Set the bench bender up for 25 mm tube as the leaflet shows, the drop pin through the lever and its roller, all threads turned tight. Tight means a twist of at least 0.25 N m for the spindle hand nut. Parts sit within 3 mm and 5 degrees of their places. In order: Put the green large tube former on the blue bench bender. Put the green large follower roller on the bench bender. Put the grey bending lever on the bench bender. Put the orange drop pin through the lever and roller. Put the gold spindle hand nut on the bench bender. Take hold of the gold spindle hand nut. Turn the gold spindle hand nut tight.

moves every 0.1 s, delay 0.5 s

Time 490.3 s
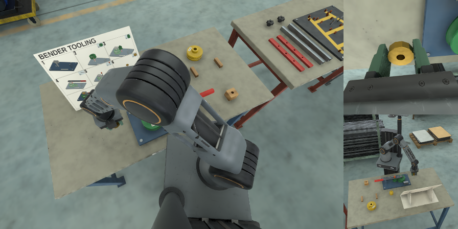C566 R440660311499600500588501548041e496552286 E503566

R535500510
R525503507
R512503504
R503501501
hold
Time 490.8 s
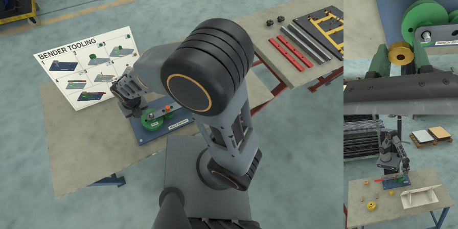C566 R466652319499600500585501552041e514541285 E503566

hold
hold
R500502500
R501504500
R501506500
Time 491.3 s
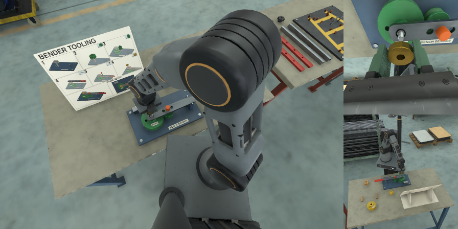C566 R477653322500600500585500553041e519539286 E503566

R501506500
R500505500
R500504500
R500505500
R501505500
R500505500
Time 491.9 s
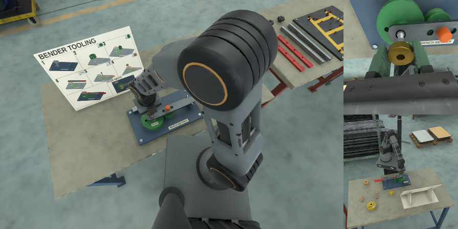C566 R477654322500600500585500552041e518540287 E503566

R500505500
R500505500
R501505500
R501505500
R500505500
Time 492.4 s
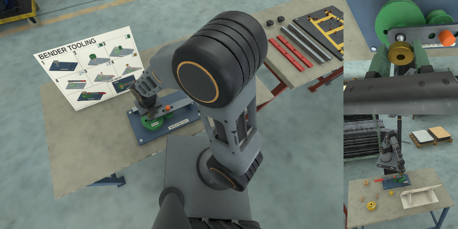C566 R478658322500600500585500552041e516541289 E503566

R500506500
R500506500
R500505500
R500505500
R501504500
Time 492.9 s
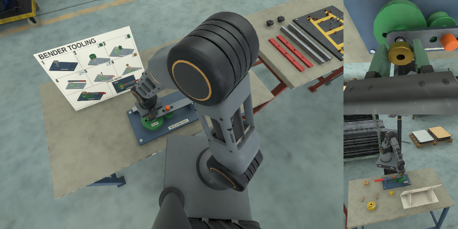C566 R477660322499600500585500552041e515542290 E503566

R500499500
R501499500
hold
hold
hold
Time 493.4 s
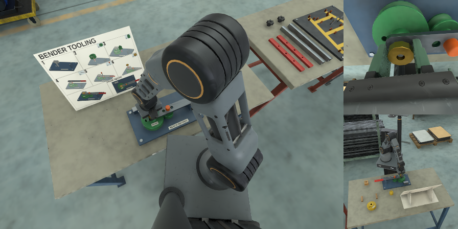C566 R477664322500600500585500552041e513544292 E503566

hold
R501499500500524500500
R501499500500548500500
R501499500500557500500
R501499500500557500500
R501499500500557500500
R501499500500557500500
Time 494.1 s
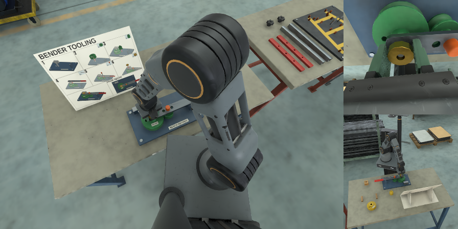C566 R477663322500600500587500549041e513544291 E503566

R501499500500557500500
R502499500500558500500
R502499500500557500500
R502499499500557500500
R502499499500557500500
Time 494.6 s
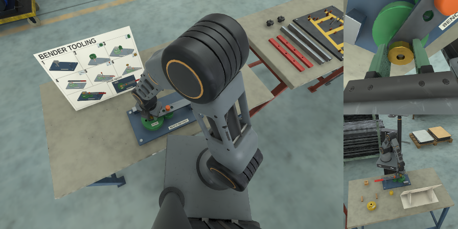C566 R477664322500600500591501458041e513544291 E503566

R502499499500558500500
R502499499500558500500
R502499499500557500500
R502499499500557501500
R502499499500558501500
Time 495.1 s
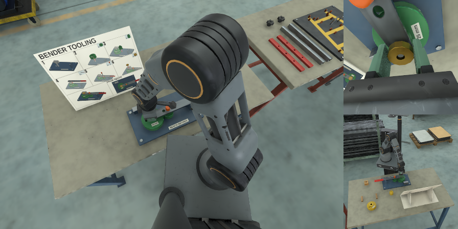C566 R477664322500600501507501400041e513544291 E503566

R502498499499558500500
R501498499499557500500
R501498499500557501500
R501498499500557501500
R501498499500558501500
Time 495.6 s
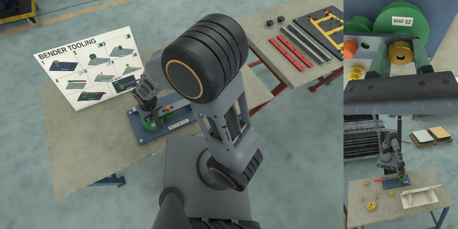C566 R477664322499600501416500446041e513544291 E503566

R501499499500554501510
R501499499500534501509
hold
R501499499500502500500
R500499500
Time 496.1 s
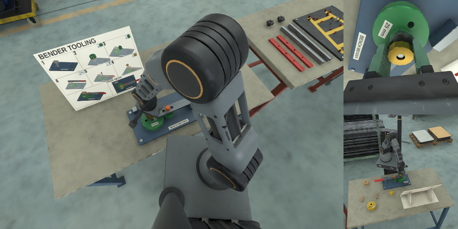C566 R477664322500600501412499548041e513544291 E503566

hold
R500500500500496501500
R500500500500476501500
R500499500500455500500
R500499500500446499500
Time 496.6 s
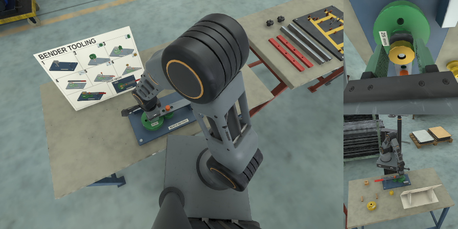C566 R478664322500600501448499585050e513544291 E503566

R500500500500444500500
R500500500500443500500
R500500500500443500500
R500500500500444500500
R500500500500443500500
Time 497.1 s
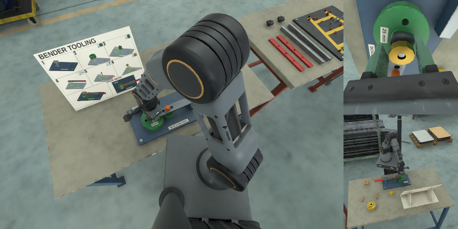C566 R477663322499600500415499553050e513543291 E503566

R501500500501443500500
R500500500501443500500
R500500500500444500500
R500500500500443500500
R500500500500444500500
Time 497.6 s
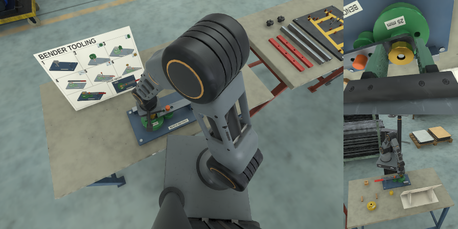C566 R477663322499600500412500452050e513544291 E503566

R500500500500444499500
R500500500501443500500
R500500500500443500500
R501499500500443500500
R500500501500443500500
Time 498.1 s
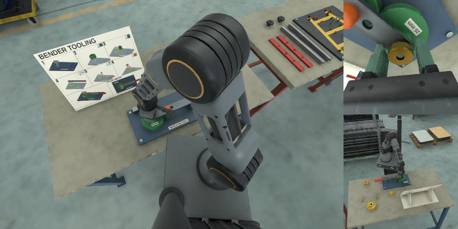C566 R477664322499600501490500400050e513544291 E503566

R500500500501443500500
R500500500501443500500
R500500500500444500500
R500500500500448500460
R500500500500467500460
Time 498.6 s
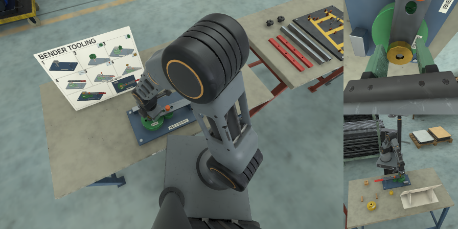C566 R477663322499600500583501443050e513544291 E503566

R500499500500488500460
R500500500500498500460
R501500500500501500460
R501500500500501500490
R501500500500504500490
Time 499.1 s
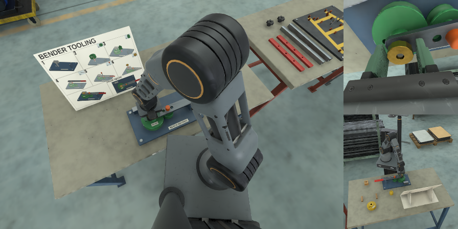C566 R477664322499600501587500549050e513544291 E503566

R501500500500524500490
R501500500500545500500
R501500500500555500500
R501500500500557500500
R501500500500558500500
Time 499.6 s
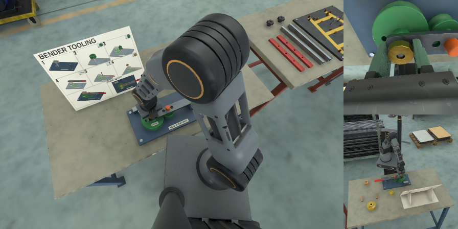C566 R477664322499600501586500552041e513544291 E503566

R501500500500558500500
R502499500500557500500
R502499500500557501500
R502499500500557501500
R502499500500558500500
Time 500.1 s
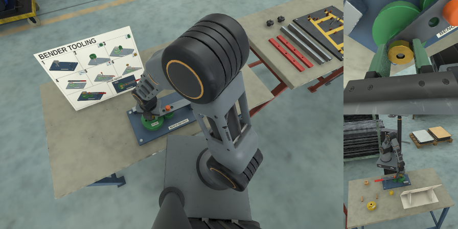C566 R477664322499600501598501478041e513544291 E503566

R502499500500558500500
R502499499500558500500
R502499499499557500500
R502499499499557500500
R502499499500558500500
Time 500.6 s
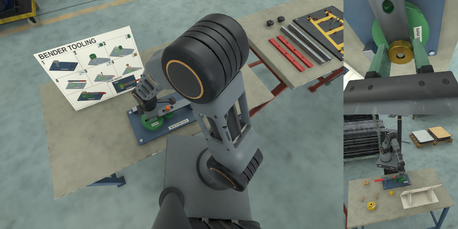C566 R477664322499600501518501402041e513544291 E503566

R502499499500557500500
R502499498499558501500
R502499498499557501500
R502499498500557501500
R501499498500557500500
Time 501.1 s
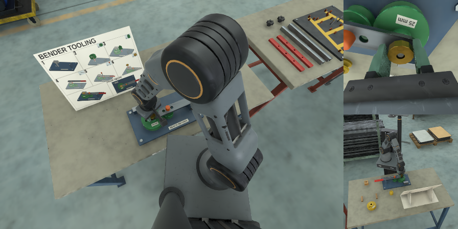C566 R477664323500600501422500438041e513544291 E503566

R501499498499558501500
R501499498499554501510
R501499499500534500509
R500499499500512500500
hold
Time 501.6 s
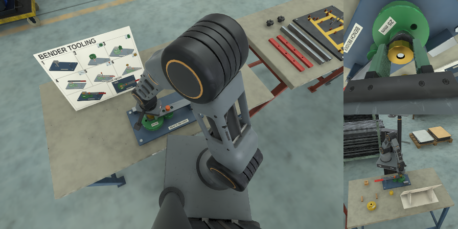C566 R477664323500600501404499528041e513544291 E503566

hold
hold
hold
hold
R501499500500477500500
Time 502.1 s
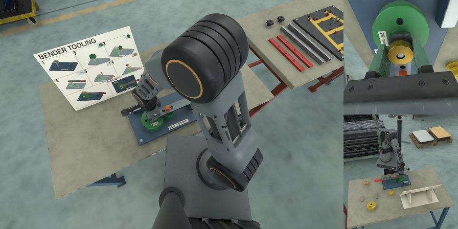C566 R477664322500600501448499585042e513544291 E503566

R501500500500453500500
R500500500500444500500
R500500500500444500500
R500500500500443500500
R500500500500443500500
R500500500500444500500
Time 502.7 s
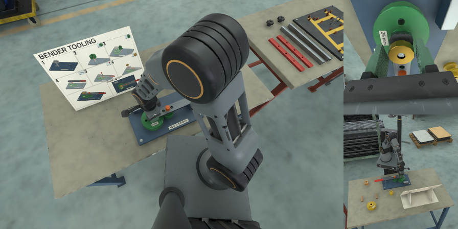C566 R477663322500600500436499577050e513544291 E503566

R500500500500443500500
R500500500501444500500
R500500500501443500500
R500499500500444500500
R500499500500443500500
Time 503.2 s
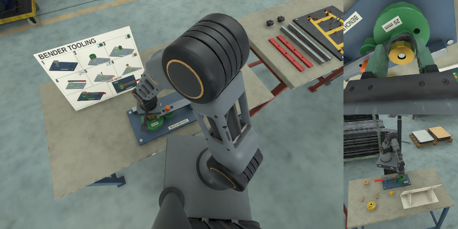C566 R477664322499600500402499482050e513544291 E503566

R500500500500443500500
R500500500500444500500
R500500500500444500500
R501500500501443500500
R501500500501443500500
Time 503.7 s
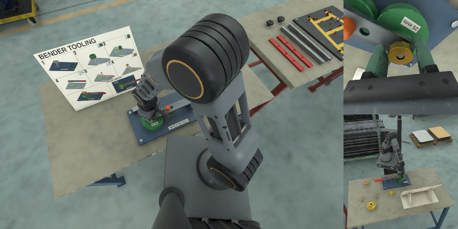C566 R477664322499600501469500405050e513544291 E503566

R500500500500444500500
R500500500500443500500
R500500500501444500500
R500500500501444500500
R500500500500447500460
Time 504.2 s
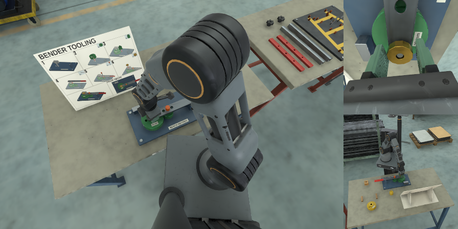C566 R478664322499600501576501435050e513543291 E503566

R500500500500467500460
R500499500500488500460
R500499500500498500460
R501499500500501500490
R501499500500501500490
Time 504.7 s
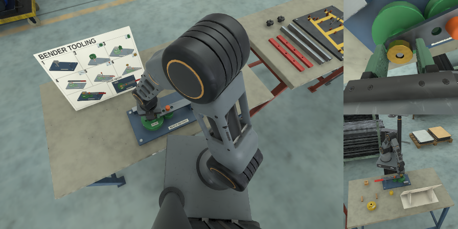C566 R477664322499600501597501525050e513543291 E503566

R501499500500504500490
R501499500500524500500
R501499500500545500500
R501499500500555500500
R501499500500557500500
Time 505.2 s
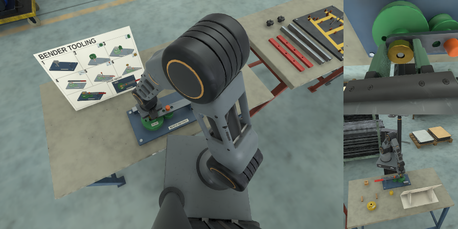C566 R477664322499600501585500552041e513544291 E503566

R501499500500558500500
R501499500499558500500
R502499500499557500500
R502499500500558500500
R502499500500558500500
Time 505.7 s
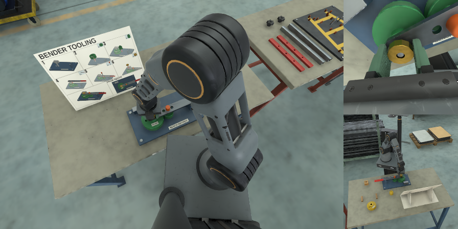C566 R477664322499600501599501489041e513544291 E503566

R502499500500557500500
R502499500500558500500
R503499499500558500500
R503499499500557500500
R503499499499557500500
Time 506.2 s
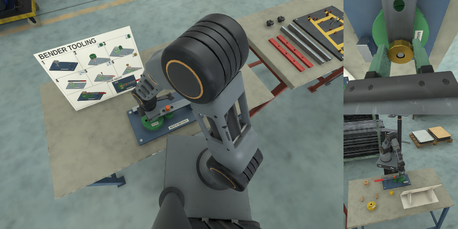C566 R477664322499600501547501412041e513544291 E503566

R502499499499558500500
R502499498499557500500
R502499498499557501500
R502499498499557501500
R502499498500557501500
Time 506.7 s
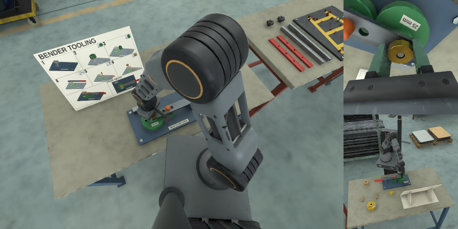C566 R477664322499600501446501416041e513544291 E503566

R501499498500558501500
R501499498499557501500
R501498498499554501510
R501498498500534500509
R500498499500512500500
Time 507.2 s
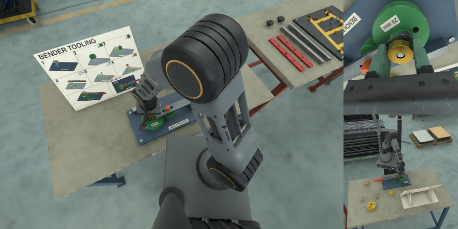C566 R477664323500600501402500518041e513544291 E503566

hold
R500500500500497501500
R500501500500477500500
R500500500500455500500
R500500500500445500500
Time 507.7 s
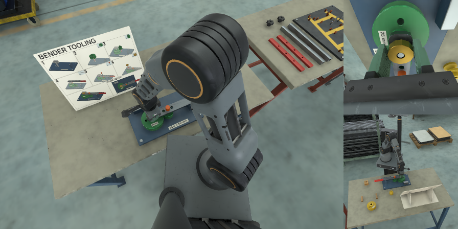C566 R478664322500600501447499585050e513544291 E503566

R501500500500444500500
R500500500500443500500
R500500500500443500500
R500500500500443500500
R500500500501443500500
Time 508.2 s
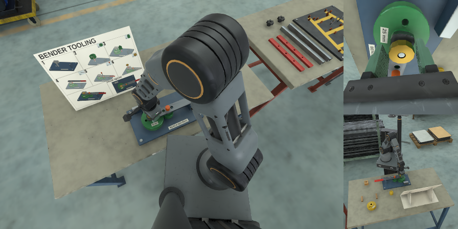C566 R477663322499600500416499554050e513544291 E503566

R500500500501443500500
R500499500500443500500
R500499500500443499500
R500500500500444500500
R500500500500444500500
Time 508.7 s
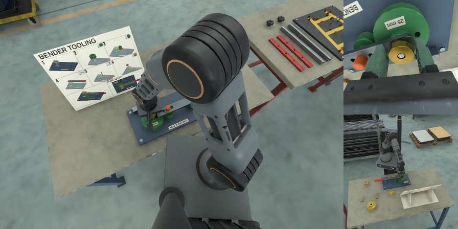C566 R477664322499600500412499452050e513544291 E503566

R501500500500443500500
R500500500501443500500
R500500500501444500500
R500500500500443500500
R500500500500443500500
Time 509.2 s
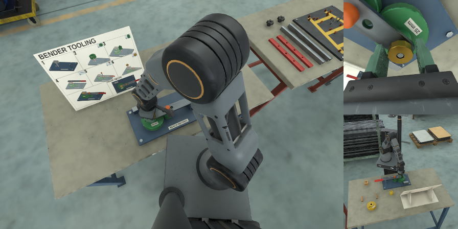C566 R477663322499600500500500400050e513544291 E503566

R500500500500444500500
R500500500500443500500
R500500500501443500500
R501500500501448500460
R501499500500467500460
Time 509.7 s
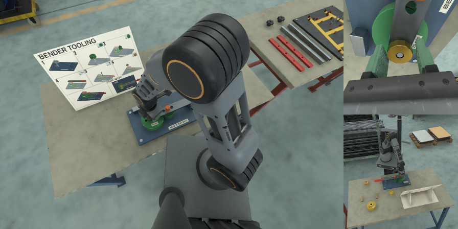C566 R477663322499600500583501444050e513544291 E503566

R500499500500489500460
R500500501500499500460
R500500501500500500460
R500500501500500500490
R500500501500501500490
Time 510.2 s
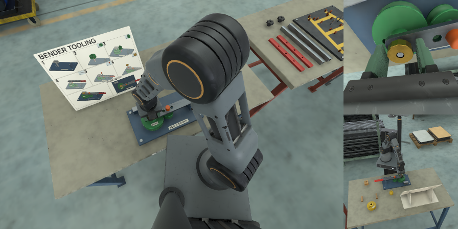C566 R477664322499600501590500544050e513544291 E503566

R500500501500501500490
hold
hold
hold
hold
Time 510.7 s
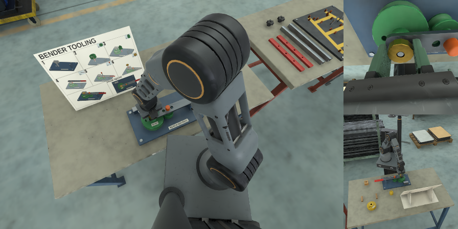C566 R477663322499600501585500552041e513543291 E503566

hold
R500500501500525500500
R500500501500550500500
R501500501500558500500
R501500501500559500500
R501500501500560500500
R502500501500560500500
R502500501500560501500
R502500500500560501500
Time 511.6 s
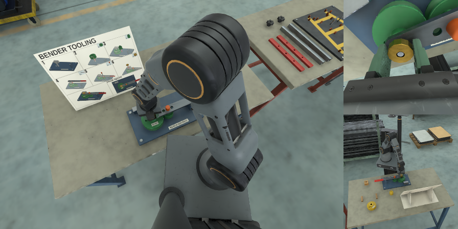C566 R477663322499600501600500508041e513543291 E503566

R502500500500559500500
R503500500500559500500
R503500500500560500500
R503500499499560500500
R503500499499560500500
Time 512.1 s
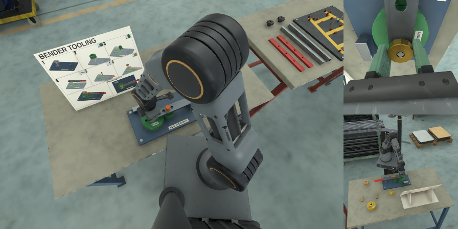C566 R477663322499600501551501414041e513544291 E503566

R503500499499561500500
R503500498499559500500
R502499498499559500500
R502499498499560501500
R502499498499560501500
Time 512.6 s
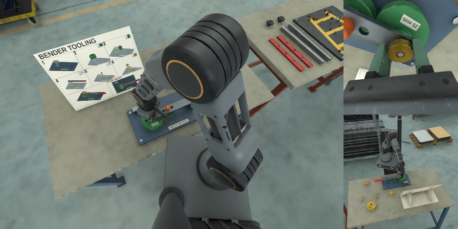C566 R477664323499600501436500423041e513544291 E503566

R501499498499560501500
R501499498499556501500
R501499498500541501500
R500499498500524500500
R500499498500515500500
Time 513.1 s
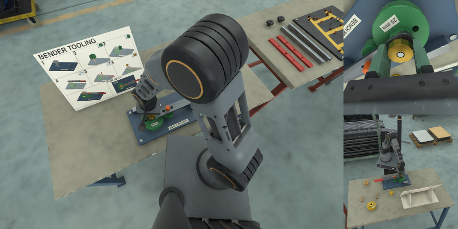C566 R477664323500600501403499524041e513544291 E503566

R500499498500514501500
R500499498500514501500
R500499498500514500500
R500499499500514500500
R500499499500513500500
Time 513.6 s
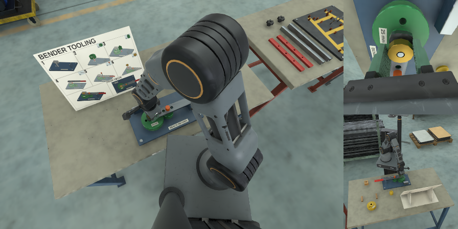C566 R477664322500600501436499577041e513544291 E503566

R500499499500513500500
R500499499500514500500
R500499499500515500500
R500499499500514501500
R500499499500510501500
